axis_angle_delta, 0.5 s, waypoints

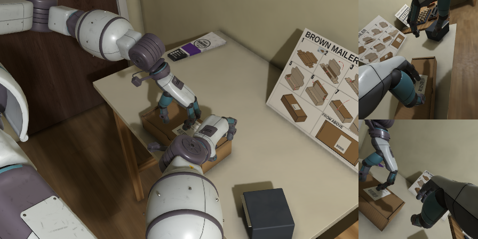R 560 -238 964, 41 14 -90, 86 27 44, 51, tips 22 22 153, 30 94 154, 6 93 154. L 563 -33 909, -13 11 -99, -62 77 17, 44, tips 22 -26 153, 30 -90 155, 6 -90 155. Base. Camera 49 -804 1762, 42 61 -67, 79 -61 -7

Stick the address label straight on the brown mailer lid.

right position: 0.7 -1.2 0.1; rotation: -0.45 0.81 0.36 4.1; gripper: 5.1; thumb: 0.0 0.1 0.0; index: 0.0 -0.1 0.0; middle: 0.0 0.0 0.0
left position: -0.5 -0.1 -3.1; rotation: -0.28 0.96 -0.08 0.5; thumb: 0.0 0.0 0.0; index: 0.0 0.0 0.0
base: 0.0 0.0 0.0
